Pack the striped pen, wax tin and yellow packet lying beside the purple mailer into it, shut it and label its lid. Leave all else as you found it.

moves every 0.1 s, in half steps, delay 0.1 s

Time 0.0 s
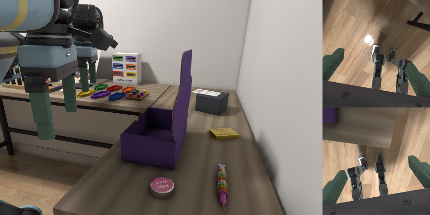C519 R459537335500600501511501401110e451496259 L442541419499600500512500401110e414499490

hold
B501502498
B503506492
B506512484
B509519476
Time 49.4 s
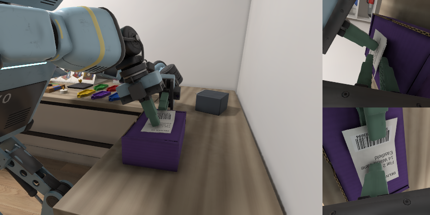C519 R501555374541591493590459484000e439501313 L503550390484531406505595531013e465545501

L511490547
R500506498 L511482551
R500490500 L511470561e488480535
R501474506 L512462567e486474537
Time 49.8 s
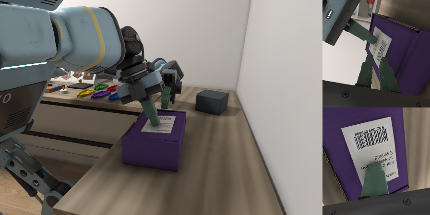C519 R501555374540591493590459484000e439501313 L505547400484531406505595531013e463544506

R506472535 L511464559e489480528
R510486563 L508474543e491486520
R510502567 L504488524
R509512551
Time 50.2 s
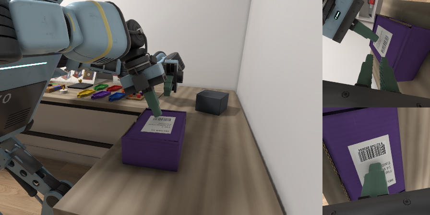C519 R503551383540591493590459484000e441499320 L507540411484531406505595531013e460540513

R505524528
R501530508
R500520500
hold
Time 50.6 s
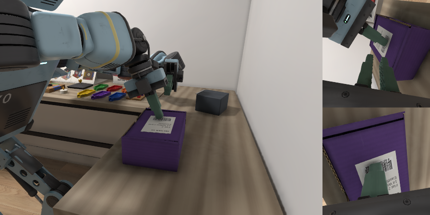C519 R504555388540591493590459484000e443501326 L507540412484531406505595531013e460539513

hold
hold
hold
L502500500
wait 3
R498488498500500502540 L502502500500500500540
R495466495500500502540 L502502500500500500540
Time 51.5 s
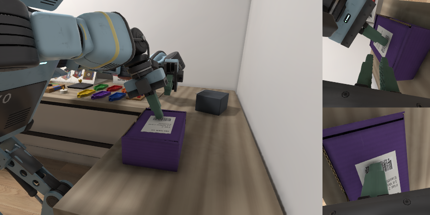C519 R504555388541591493590459484000e443501326 L507540412484531406505595531013e460539513

R482446481500500500540e486464478 L500500500500500500540
R466442468500500500540 L500498500500500500533
R453450456500500500533
R448462450 L500500500
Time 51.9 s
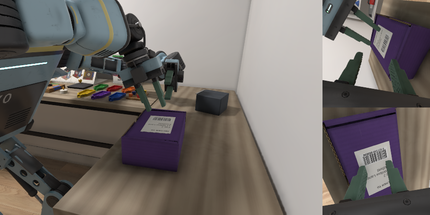C519 R500545385540591493590459484042e441495321 L507540412484531406505595531056e460539513

R456472457
R468480471
R485490486
R495498495
